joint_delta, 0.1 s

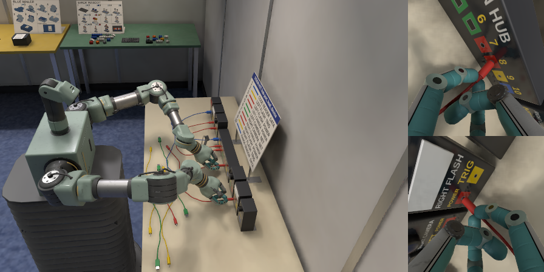R joints 103 19 -125 96 -148 64 83, 662 -95 49, 68 0 -73, -73 0 -68, 13, tips 0 28 100, 8 2 144, -7 2 143. L joints 99 25 -119 98 -153 67 77, 662 124 41, 68 0 -73, 73 0 68, 14, tips 0 -28 101, 8 0 143, -8 0 144. Torso joints 295. Base. Camera 402 -1050 1127, 13 79 -60, 99 -13 4

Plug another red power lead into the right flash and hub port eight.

R497496505468518484479504t500500500i484495490m516494490 L497495506469520483481502t500500500i483503490m518504489 B500500500
